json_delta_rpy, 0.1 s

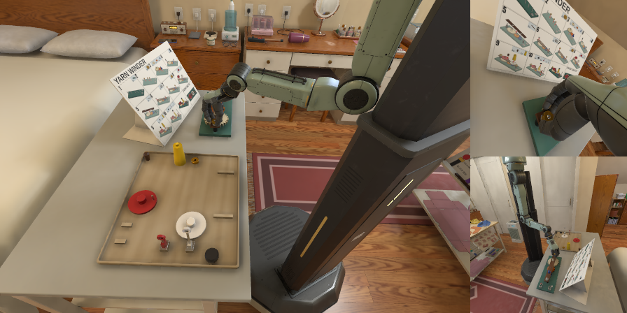R 435 235 76, 0 -1 -100, 97 23 -1, 26, tips 20 34 148, 31 78 149, 8 79 149, -13 48 79. Base. Camera -282 526 630, 62 -35 -70, -45 -89 5

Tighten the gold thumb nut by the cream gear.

{"arm": {"position": {"x": 0.0, "y": 0.1, "z": -0.6}, "rotation": {"roll": 0.2, "pitch": 0.0, "yaw": 4.9}, "grip": 0.03, "thumb": {"thumb_x": -0.2, "thumb_y": -2.2, "thumb_z": 1.3}, "index": {"index_x": -0.2, "index_y": 0.4, "index_z": 1.2}, "middle": {"middle_x": -0.2, "middle_y": 1.5, "middle_z": 1.2}, "ring": {"ring_x": 0.0, "ring_y": 0.0, "ring_z": -1.0}}}
